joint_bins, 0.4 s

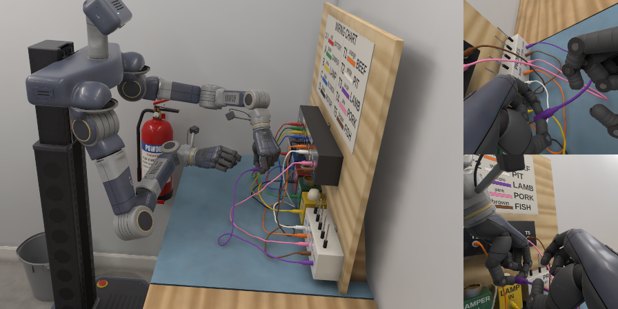R joints 26 29 -92 110 111 96 -67, 495 -77 190, 93 3 -36, 28 -68 68, 11, tips 18 28 106, 18 65 108, 6 43 74, -10 40 66, -21 39 60. L joints 10 83 -71 65 84 -70 -16, 564 -66 160, -2 3 -100, -39 92 3, 0, tips 18 -36 105, 19 -56 107, 6 -45 62, -10 -43 55, -22 -42 50. Torso joints 560. Base. Camera 478 -1325 786, -1 91 -41, 100 4 7

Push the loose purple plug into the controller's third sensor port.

136 134 128 104 132 107 171 30 128 128 128 128 128 128 128 128 128 128 128 128 128 128 128 128 128 128 128 128 128 128 0 128 128 128 128 128 128 128 128 128 128 128 128 128 128 128 128 128 128 128
